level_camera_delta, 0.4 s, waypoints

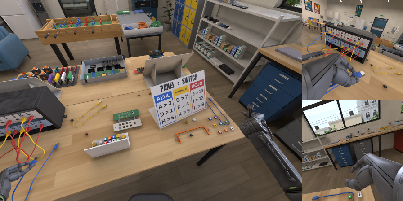R 511 518 378, 6 57 82, 100 0 -7, 12, tips 13 22 104, 13 57 105, 5 36 62, -8 34 56, -18 33 50. L -533 580 140, 34 59 73, 91 0 -42, 3, tips 13 -28 105, 13 -50 105, 5 -37 53, -9 -36 47, -18 -35 43. Base. Head 0 48. Camera 743, 0 74 67, 100 0 0

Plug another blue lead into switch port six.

R500500500500500501499t500500500i500501500m500500499l501500500 L544566539490500505497t502488496i502512496m500500500r501501501l501501501 B500500500
